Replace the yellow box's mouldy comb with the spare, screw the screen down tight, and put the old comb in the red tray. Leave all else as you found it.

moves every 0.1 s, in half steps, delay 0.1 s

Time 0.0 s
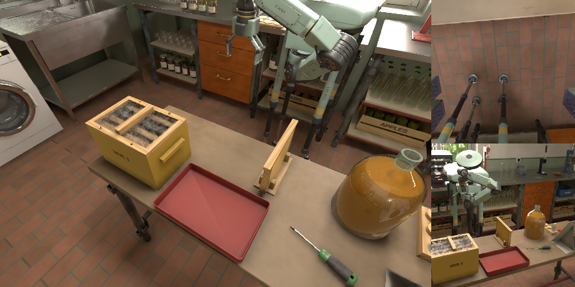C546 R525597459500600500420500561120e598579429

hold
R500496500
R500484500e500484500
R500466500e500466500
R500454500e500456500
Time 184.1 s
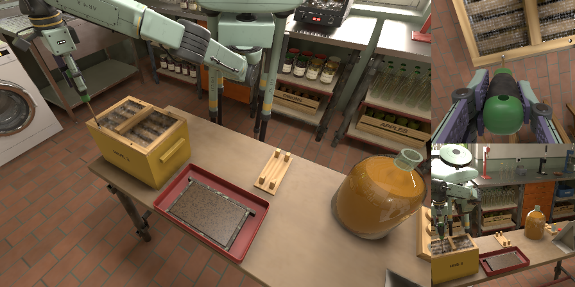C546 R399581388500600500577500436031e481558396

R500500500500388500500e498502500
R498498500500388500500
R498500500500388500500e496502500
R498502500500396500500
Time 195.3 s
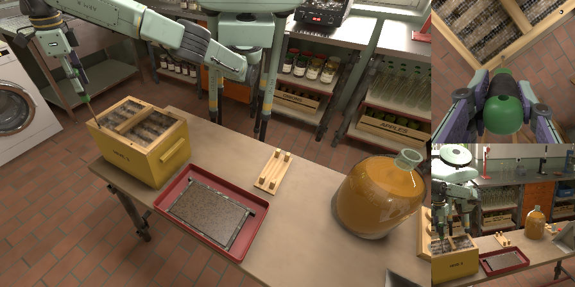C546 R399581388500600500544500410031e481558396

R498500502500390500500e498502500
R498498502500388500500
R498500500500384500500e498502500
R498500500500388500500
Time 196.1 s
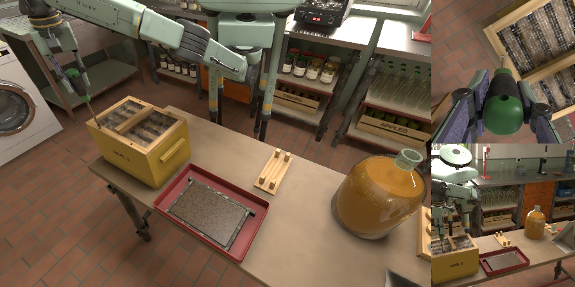C546 R399581388500600500583500555031e480558396

R500510500500544500500
R500506500500592500500
R500506498502610500500
R502506498502612500500
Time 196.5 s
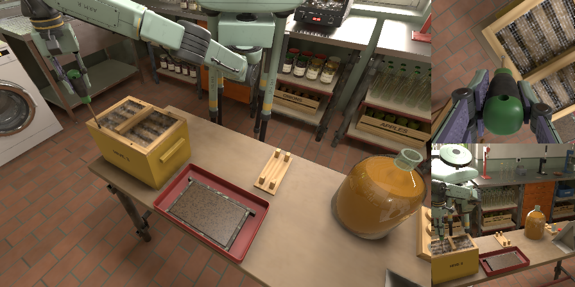C546 R399583389500600500595500532031e481559395

R502506500500614500500
R502504500500614500500
R502504498500614500500
R502506498500616500500
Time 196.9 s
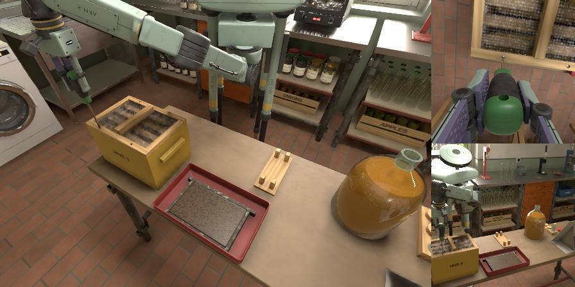C546 R399583388500600500587500450031e480562394

R500504496500614500500e500504498
R500504496500616498500
R500504496500616500500e500500498
R500506498500614500500
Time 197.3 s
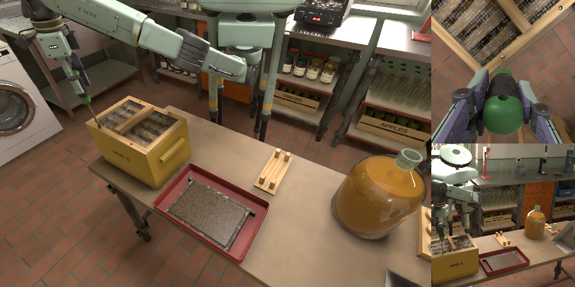C546 R399583388500600500528500404031e479563393

R500504498500614500500e500500500
R498504496500614500500
R498504496500616500500e498500500
R498504498500616500500
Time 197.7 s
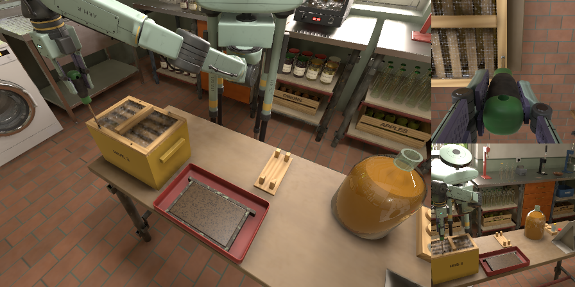C546 R399583388500600500437500422031e479563393

R498504498500614500500e500500500
R498504498500616500500
R496504500500614500500e500500502
R496504500498616500500
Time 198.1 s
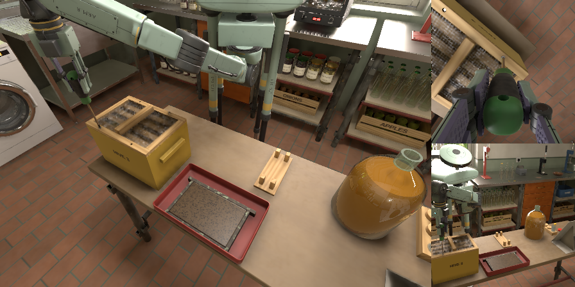C546 R399583387500600500400500497031e479563393

R498504502498614500500e500500500
R498504500500614500500
R498504500500614500500e500500498
R498504500500606500500
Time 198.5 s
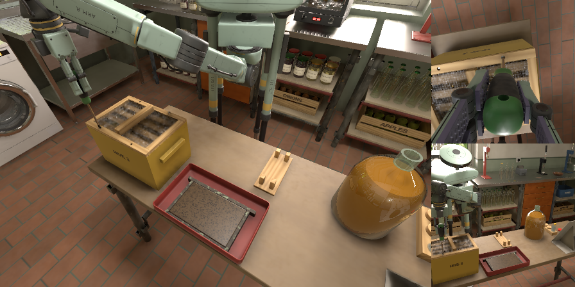C546 R399583388500600500426500567031e479563394

R498504500500566500500
R500504500500524500500
hold
hold
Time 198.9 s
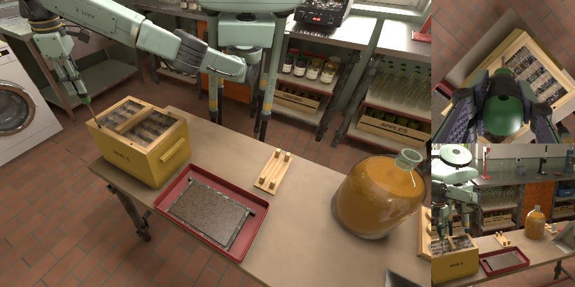C546 R398583388500600500478500598031e478564394

R500496500500498500500e502490506
R500490500500486500500e503482512
R500490500500450500500
R502496498500414500500
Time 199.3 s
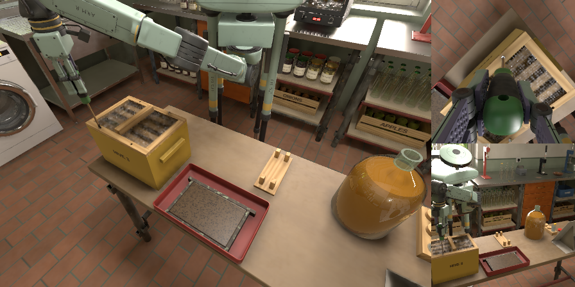C546 R398582388500600500474500596031e479562395

R502498498500398500500
R502498498500392500500
R500500500500388500500
R502500500500388500500
